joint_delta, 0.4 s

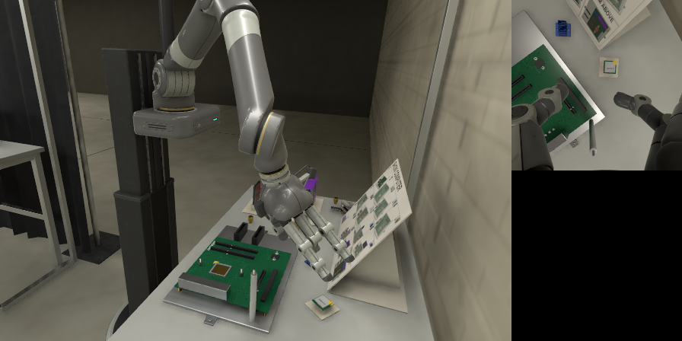R joints 33 51 -13 91 31 54 -51, 580 -341 174, 27 24 -93, 78 -62 7, 67, tips 0 -56 176, 30 125 157, 0 34 162, -30 125 157. Torso joints 955. Base. Camera 674 -950 566, -29 89 -34, 95 32 3

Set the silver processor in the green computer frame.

R413647453342461498642480t500518484i500500500m500497498r500500500 B500500500
